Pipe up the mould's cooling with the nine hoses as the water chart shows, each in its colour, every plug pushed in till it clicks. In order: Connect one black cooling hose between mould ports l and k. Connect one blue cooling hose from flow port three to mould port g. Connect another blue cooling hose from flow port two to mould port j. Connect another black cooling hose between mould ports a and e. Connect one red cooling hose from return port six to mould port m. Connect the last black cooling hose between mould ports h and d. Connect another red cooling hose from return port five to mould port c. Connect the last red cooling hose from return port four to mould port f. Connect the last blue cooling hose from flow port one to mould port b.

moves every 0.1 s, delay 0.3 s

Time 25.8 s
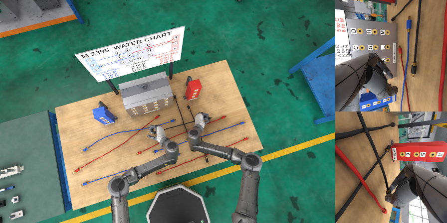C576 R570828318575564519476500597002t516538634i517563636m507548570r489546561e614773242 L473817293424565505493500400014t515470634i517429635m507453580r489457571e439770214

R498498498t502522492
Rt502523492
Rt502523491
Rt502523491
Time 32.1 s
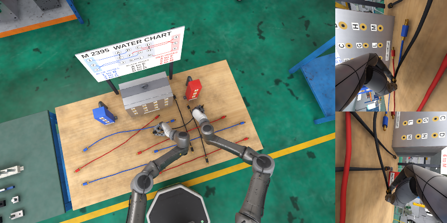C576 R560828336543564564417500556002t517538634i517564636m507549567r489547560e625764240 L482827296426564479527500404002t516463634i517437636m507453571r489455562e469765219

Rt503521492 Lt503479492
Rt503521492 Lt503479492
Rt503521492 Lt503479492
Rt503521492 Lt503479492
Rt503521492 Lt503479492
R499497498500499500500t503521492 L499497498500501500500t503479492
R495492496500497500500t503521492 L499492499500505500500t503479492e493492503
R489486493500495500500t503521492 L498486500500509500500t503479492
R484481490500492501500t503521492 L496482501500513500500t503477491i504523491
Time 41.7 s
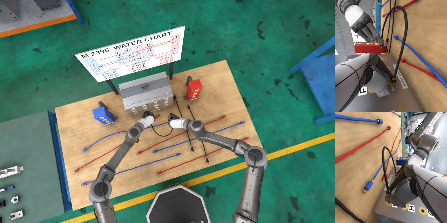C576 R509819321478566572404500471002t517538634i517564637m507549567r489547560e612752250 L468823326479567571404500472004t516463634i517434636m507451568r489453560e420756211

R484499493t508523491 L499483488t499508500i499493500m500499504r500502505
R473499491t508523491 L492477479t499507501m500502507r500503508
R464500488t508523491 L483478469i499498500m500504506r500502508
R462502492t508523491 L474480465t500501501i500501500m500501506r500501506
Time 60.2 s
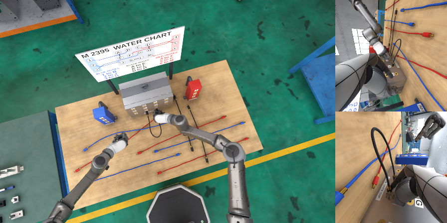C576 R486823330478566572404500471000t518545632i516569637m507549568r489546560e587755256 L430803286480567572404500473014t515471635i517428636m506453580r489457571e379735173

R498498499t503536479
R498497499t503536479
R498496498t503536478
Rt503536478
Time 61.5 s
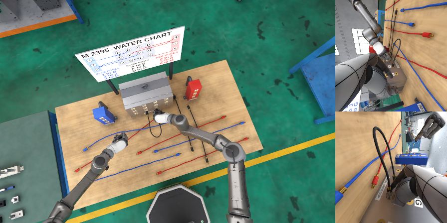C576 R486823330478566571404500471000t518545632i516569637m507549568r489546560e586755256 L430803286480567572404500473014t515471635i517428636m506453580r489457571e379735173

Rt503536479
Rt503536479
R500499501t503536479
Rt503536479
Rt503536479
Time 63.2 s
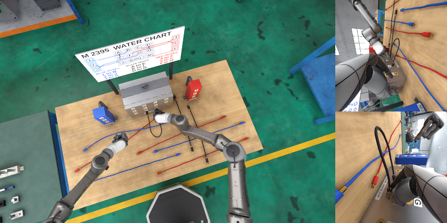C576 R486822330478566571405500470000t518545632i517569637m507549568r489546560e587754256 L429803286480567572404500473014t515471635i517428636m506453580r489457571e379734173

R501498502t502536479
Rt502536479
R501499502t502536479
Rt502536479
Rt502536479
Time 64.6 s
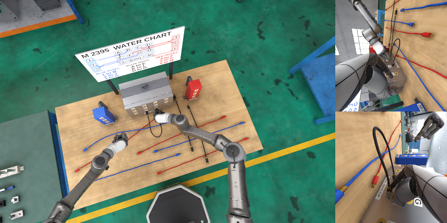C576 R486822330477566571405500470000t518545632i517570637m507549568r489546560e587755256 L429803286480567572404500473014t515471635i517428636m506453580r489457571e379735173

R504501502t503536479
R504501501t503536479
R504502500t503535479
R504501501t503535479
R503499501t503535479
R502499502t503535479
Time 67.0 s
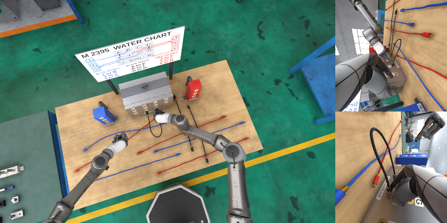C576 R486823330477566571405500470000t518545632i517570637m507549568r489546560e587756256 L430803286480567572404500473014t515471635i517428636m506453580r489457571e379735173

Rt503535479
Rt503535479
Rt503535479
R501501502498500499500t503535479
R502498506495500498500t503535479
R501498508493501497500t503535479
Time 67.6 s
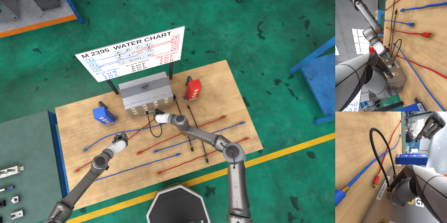C576 R486823330477566572405500470000t518545632i517570637m507549568r489546560e587756256 L430803286480567572404500473014t515471635i517428636m506453580r489457571e379735173

R500497510493501497500t503535479
R502497510496498498500t503535479
R504499510501495500500t504535480
R505502508505494502500t504534480
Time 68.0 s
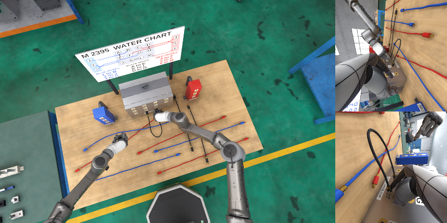C576 R486823330479572566405500469000t518546632i517570637m507549568r489546560e583750257 L430803286480567572404500473014t515471635i517428636m506453580r489457571e379735173

R505503507508495503500t504534480i509447470
R503504506510499503500t504533480
R501505504510503504500t504533480
R500505503509506504500t504532481
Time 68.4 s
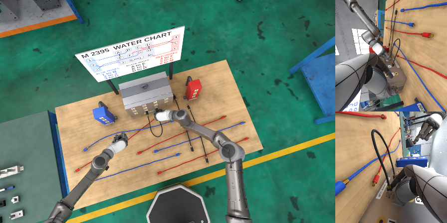C576 R487823331472570565408500461000t518548631i518572637m507549568r489546560e581748258 L429803286480567572404500473014t515471635i517428636m506453580r489457571e379735173

R499505503507508502500t504533480
R498504503504511501500t504533480
R497503503500512500500t504533480
R496501504497511499500t504534479i509447471
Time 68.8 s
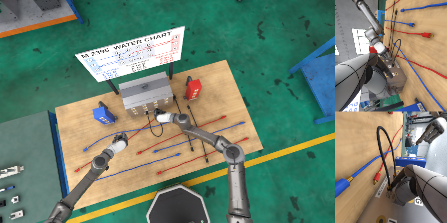C576 R487823331471560575407500464000t518547631i517572637m507549568r489546560e588760254 L430803286480567572404500473014t515471635i517428636m506453580r489457571e379735173

R496500505494509498500t504535479i509448472
R497499506491505498500t504536479
R499498506490501498500t505536479i509449472
R501497507491498498500t505537479
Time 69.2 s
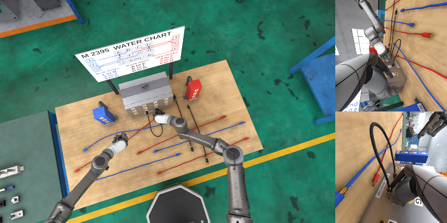C576 R486823331482561577402500478000t518545632i518569636m507549568r489546560e588765253 L430803286480567572404500473014t515471635i517428636m506453580r489457571e379735174

R502497507493495498500t505537479
R503499506499495499500t505537479
R503502504506496501500t505537479
R503503502508498502500t505536479
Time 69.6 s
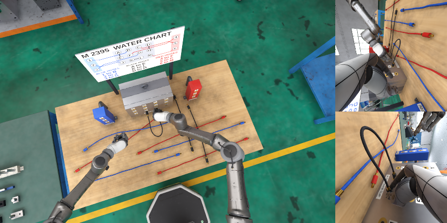C576 R486823331483572567403499476000t518544632i518569636m507549568r489546560e583752257 L430803286480567572404500473014t515471635i517428636m506453580r489457571e379735174

R503502501505500501500t505536479i510448471
Rt504535480
R502501501501501500500t504535480
Rt504535480
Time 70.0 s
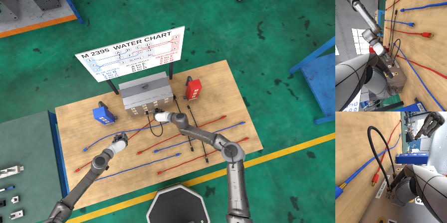C576 R486823331478567571405500470000t518545632i517570637m507549568r489546560e584753257 L429803286480567572404500473014t515471635i517428636m506453580r489457571e379735173

Rt504535480
Rt504532482i509453476
R501501501t501515494i503476493 L498499498500497500500
R500502501t500499500i500500501 L493500497500492500500
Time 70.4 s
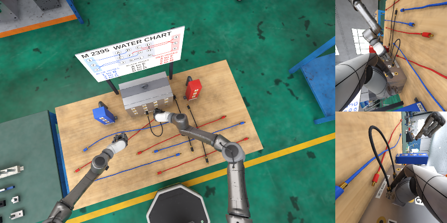C576 R486823331478566571405500470000t518545632i517570637m507549568r489546560e586755256 L429803286480567572404500473014t515471635i517428636m506453580r489457571e379735173

R501502501i500501500 L488501496500487500500
R501502501i500501499 L485502495500483500500
Rt500500499i500500499 L483501495501482501500
Rt500499500i500501500 L483501494501482501500
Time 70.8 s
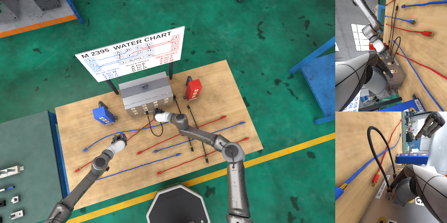C576 R486823331478566572404500470000t517543633i516571637m507549568r489546560e586755256 L427803285474567570406500465014t515471635i517428636m506453580r489457571e378734173

R502491493t499493500i500504499m500500502r500499502 L483501493500481501500
R505480485t498487502r500499505 L482501494500481501500
R509473475500501500500i500501499m500498508r501497507 L483500495501482501500
R513471465500502500500i500497499m500498508r500498507 L483501494500481501500
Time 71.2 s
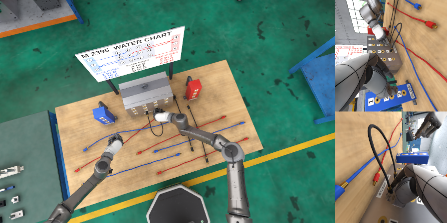C576 R486824332478566572404500471003t517542632i516573637m507549568r489546560e585755256 L418804283456567560420500441014t515471635i517428636m506453580r489457571e378733171

R514479467500507500500i500496500m500499508r500499506 L483501495500481501500e504500510
R514491477500514500500m500500502 L483501496500482501500e506500511
R513499488500518500500m500500502 L482501496500482501500e505501511
R513503494500518500500m500501502r500500501 L481502496500481501500e507503511
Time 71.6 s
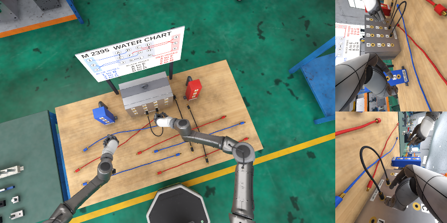C576 R490812320481566573403501474014t515530634i516574635m507546576r489543568e597750255 L409805280440566545440500420014t515471635i517428636m506453580r489457571e378733172

R511506496501518500500 L481502495500481501500e506504512
R510507497501519500500 L482501495500481501500
R510507498501519500500 L481500496501481501500
R511507499501518500500 L480501496500481501500
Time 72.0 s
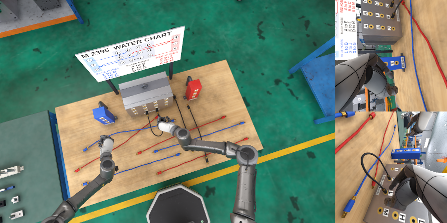C576 R497812315500566575400500499014t515530634i517572636m507547579r489543571e603757252 L400806278430566527464500407014t515471635i517428636m506453580r489457571e380733175

R510507500501518499500 L479502495500481501500
R509508500501519499500 L478502495500481501500
R508508500501519499500 L476502495500482501500e508504512
R507507500501518499500 L475501495500482501500e508502511
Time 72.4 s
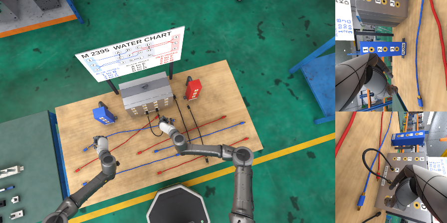C576 R502815315520566573404500527014t515530634i517572636m507547580r489543571e600765250 L390807275425565506492500400014t515471635i517428636m506453580r489457571e382735179

R507507500501518499500 L474502494500481501500
R506508500501519500500 L473504494500481500500
R503508500501519500500 L474507494500482500500
R501508500500519499500 L478512495500482501500
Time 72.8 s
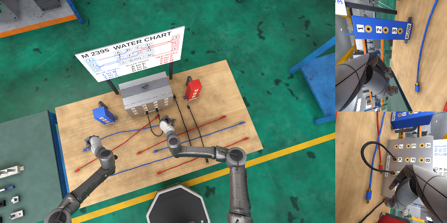C576 R506819315540565565415500552014t515530634i517572636m507547580r489543571e594771250 L379809272425565485520500402014t515471635i517428636m506453580r489457571e384736182

R500507501500517499500 L485519498500483501500
R499506501501515499500 L492527500500484501500
R499504500501512499500 L498525500500488501500e521522521
R500502500500508499500 L501518500500492501500
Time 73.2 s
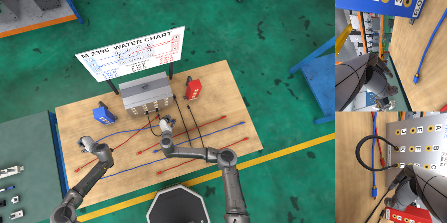C576 R508823315557565551433500574014t515530634i517572636m507547580r489543571e583777248 L368813269433565465546500411014t515471635i517428636m506453580r489457571e387741186

R500500499500505500500 L501508500
L502503499500499500500
L501499499
hold
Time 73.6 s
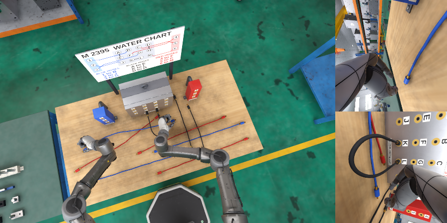C576 R508825316565564541446501584014t515530634i517572636m507547580r489543571e574780247 L367823269439564453561500420014t515471635i517428636m506453580r489457571e394749193

hold
hold
R502499500
Re499496502 L502498499
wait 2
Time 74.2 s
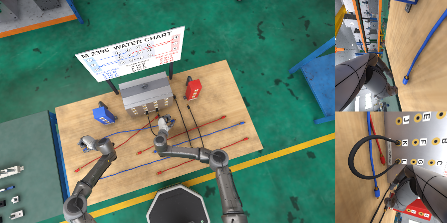C576 R508825315565564541446500584014t515530634i517572636m507547580r489543571e573780247 L367824269439564453561500421014t515471635i517428636m506453580r489457571e395750193

R501507499 L500507499501500500500
R502514499 L499516498
R502519499 L499521498
R502520499t500501500i500498500 L500521498500501500500t501497500i500502500
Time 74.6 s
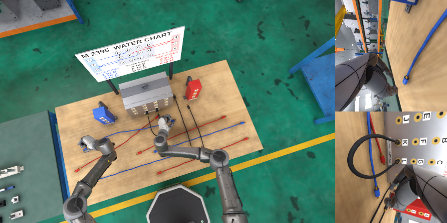C576 R508825316565564541447500584014t515530634i517572636m507547580r489543571e573779248 L367824269439564453561500421014t515471635i517428636m506453580r489457571e395750194

R501515499t501504500i500494500 L501515498t501494500i500505500
R501509499 L501509498t501494500i500505500
R501504498t500504500i500494500 L502504499t501495500i500506500
Rt501503501i501494500 Lt501495500i501506500
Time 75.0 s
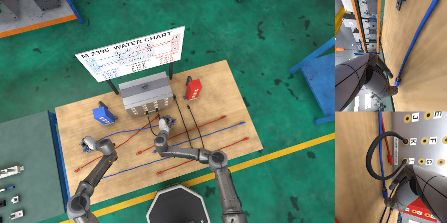C576 R509833315565564541447501585014t515530634i517572636m507547580r489543571e572783246 L366832269439564454561500420013t515470635i517428636m506453580r489457571e397756194

R501501499500500500500t500503500i501492499 Lt501494500i501507500
Rt501504500i501491499 Lt501494499i501507499
R502502500t501509498i502488497 Lt501490496i502511496
Rt503526490i505472488m500500497r500500497 Lt503473489i505527488m500500497r500500498
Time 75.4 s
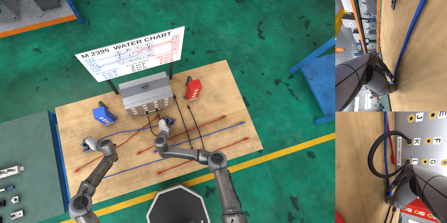C576 R509835315565564541446500584006t516534634i516566636m507547580r489543571e571784245 L367835268439564454560500420005t516464635i517434636m506453580r489457571e398758194

R502501499t505541480i509457476 L501499499t505458478i508539477r500500497
R501499498t506545476i510454471m500500496r500500497 L502497500t506456475i509542474m501500496r500500497
R500495498t506544476m500500497r500500497 L502494500t506456476m501500497r500500497
R499491498t506543476m500500497r500500497 L503490500t505460479i508540477m500500497r500500497
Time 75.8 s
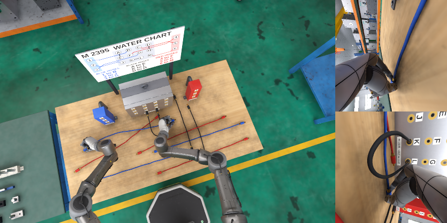C576 R508835316565564541446499584002t516537634i517563637m507547579r489543570e571784245 L367835269439564454560500420002t516462634i517436636m506453579r489457570e398758194

R499489498t505537481i509459477m500500497r500500497 L503489500t504468485i507534483m500500497r500500497
R498491498t503529487i506465483m500500497r500501497 L503490500t503475490i505527488m500500497r500499497
R499494499t502522492i505473489m500500497r500501497 L502494500t502480492i504522491m500500497r500499497
Rt502521493m500500497r500501497 Lt502480492m500500497r500499497
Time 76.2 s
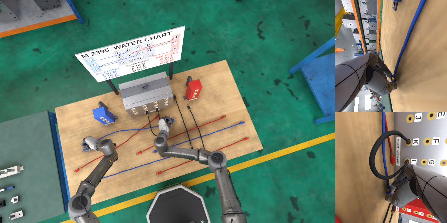C576 R508833315565564541447500585000t517539634i517564637m507548575r489544566e572783245 L367833269439565454560500420000t517461634i517436636m507453575r489456566e397757194

Rt502522492m500500497r500501497 Lt502479492m500500497r500499497
R501499499t503524491i505476490m500500497r500501498 L501498499t502479492m500500497r500499498
Rt503525491m500501498r500502499 Lt502479492m500499498r500498499
Rt503525491 Lt502479492
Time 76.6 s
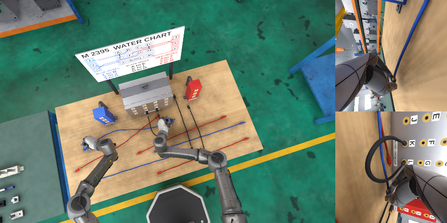C576 R507831315565564541446500584002t516537635i517563636m507548571r489545562e571783246 L368831269439565454560500420001t517462634i517436636m507453571r489455562e397755194

Rt503524491 Lt502479492m500499499
Rt503525491 Lt502479492
Rt503525491 Lt502479492
R503499492500498500500t503525491 L504499492500502500500t502479492e497497498
R507499479500494500500t503525491e518501500 L508499479500506500500t502479492e485492487
R512499465500490500500t503525491e531503498 L511498465500510501500t502479492e475489475
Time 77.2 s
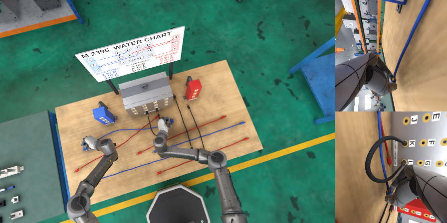C576 R507831315565564541447500585003t516536635i517562636m507549568r489547560e571783246 L368831269439565454560500420002t517462634i518436636m507451568r489453560e397755194

R516498455500487500500t503527489i505474489e539505495 L514497454500513500500t503475490i504526488e470488466
R517496452500485500500t504531487i506470486e542502494 L515495451500515500500t503470488i505530486e471487462
R516492455500484500500t505535484i507466483e541497495 L514492454500516500500t504466485i506534483e474485462
R514485464499483499500t506539481i508462480 L512485463499517500500t505462481i507537479
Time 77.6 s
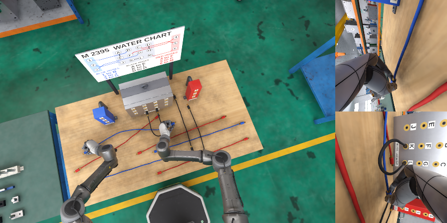C576 R510831307561564547439500579003t516536635i517562636m507549568r489547560e580783245 L370831262435564460553501415002t517462634i518436636m507451568r489453560e390751187

R510476475499483499500t506542478i509459476 L510476473499517499500t506459478i509541476
R505466485500485500500t507546474i510456472 L509465484499516499500t506457476i509542474
R501456492500488500500t507545475i510455472e517470509 L511455494499515500500t506458477e490468477
R497452499499490500500t506544475 L513451503500515500500t506458477e494468482
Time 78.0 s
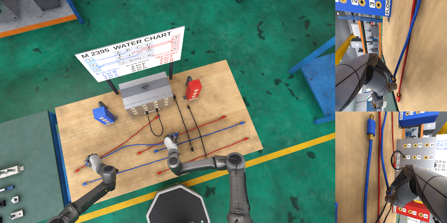C576 R515827288547564561421500562002t516537634i517562636m507549568r489547560e598782243 L376827243427564478529501404001t517461634i517436635m507451567r489453560e378744170

R494452507499491500500t506543476i510454471 L513452512500515500500t506459477e497471487
R491455512499491500500t506543476 L513456519499516500500t506459477i509543474e498474490
R489461515499490500500t506543476 L513460523500517499500t506459477e500479492
R489466517500490501500t506543476 L513466525500518499500t505459477i509544473e501482495
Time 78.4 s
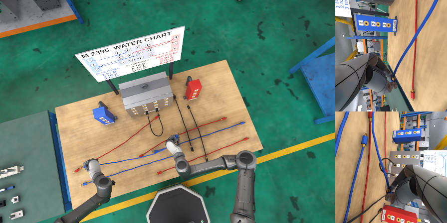C576 R515809285535564569411500545001t517539634i517563636m507549568r489547560e607770246 L381809241424564496506501400001t517460634i517436636m507451567r489453560e372731158

R489473516500490501500t506543476 L513473524500518500500t505459477
R490480515500490500500t506543476 L512480522501518500500t505459478
R490487514500489500500t506543476 L512486521501518499500t505459478
R490493513500489501500t506543476i510453471 L513492521500518499500t505459478
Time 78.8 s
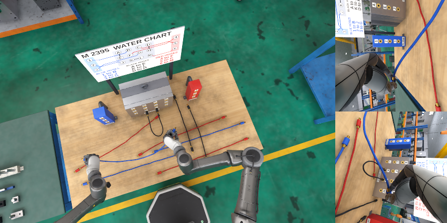C576 R510792292524564572405500531001t517539634i517564636m507549568r489547560e609757250 L386792252425565515480500402000t517460634i517435636m507451567r489453560e372721154

R491496513500490501500t506543476 L514496521500519500500t505459478
R491500513499490501500t506542476 L514499520500519500500t505459478
R491502512499489501500t506542477 L513502520500518499500t505459478
R491503512500489500500t506542477 L512506520500518499500t505460478
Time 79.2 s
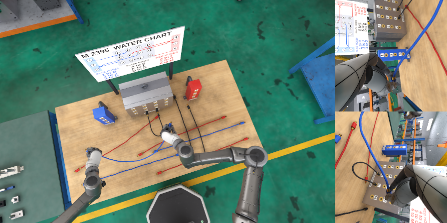C576 R504786298513565575401501516001t517539634i517564636m507549568r489547560e610750251 L392786262432565534455499411000t517460634i517435636m507451567r489453560e372718153

R491506513500490500500t506542477 L513509520500518499500t505460478
R490509512500490501500t506542477 L513511520500518499500t505460478
R491510512500489501500t506542477 L512514520500519499500t505460478
R491512512499489500500t506542477 L513518520500519499500t505460478
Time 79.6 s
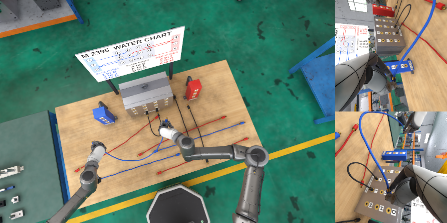C576 R499787304501565576400501500001t517539634i517564636m507549568r489547560e610748251 L398788272444565551432499427000t517460634i517435636m507451567r489453560e373720156

R490514513499490500500t506542477 L512520521501518500500t505460478
R490516514500490501500t506542477 L510526522500517500500t505460478
R491520516500491500500t506542477 L509534524500516499500t505460478
R492521516500493500500t506542477 L506539522500512499500t505460478
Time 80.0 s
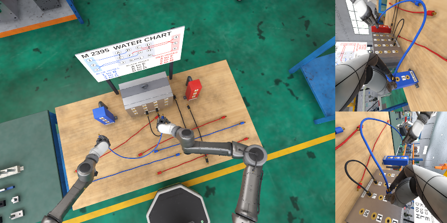C576 R494792310489566575401501484001t517539634i517564636m507549568r489547560e608747252 L404794282461566564414499448000t517460634i517435636m507451567r489453560e374727162

R494520515t506542477 L501541517t505460478
R496517513t506542477 L498536513501501500500t505460478
R498513511t506542477 L497528511t505460478
R497508510t506540479i510455473 L497518511t505460478
